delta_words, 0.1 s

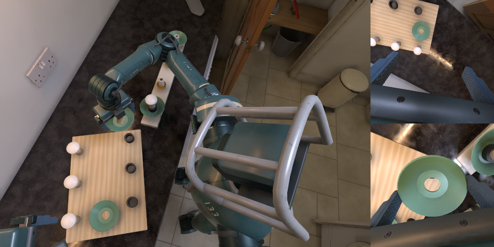R -199 714 316, -1 100 0, 73 1 68, 108. L -212 428 -80, 0 100 0, 13 0 -99, 110. Base. Camera 903, 6 92 39, 100 -7 0

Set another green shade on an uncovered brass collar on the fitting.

R right 24 up 1 away 61 cw 5 close 3 L right 0 tipaway 0 B500500500
